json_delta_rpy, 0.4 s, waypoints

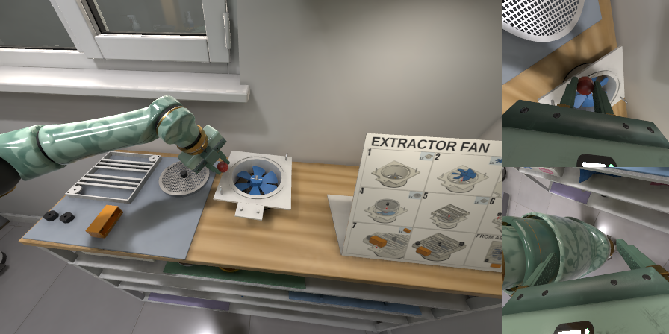R 140 -221 609, 20 52 -83, 61 -73 -31, 110. L 564 148 910, 35 -30 -89, 68 -57 46, 28. Base. Head 7 44. Camera 187 10 1285, 71 9 -70, 13 -99 0

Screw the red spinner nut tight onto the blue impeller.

{"right": {"position": {"x": -0.2, "y": 0.0, "z": 0.0}}, "left": {"position": {"x": 8.1, "y": -67.4, "z": -3.9}, "rotation": {"roll": 10.2, "pitch": 13.0, "yaw": 4.2}, "grip": 0.01}, "head": {"pan": -0.1, "tilt": 0.1}}
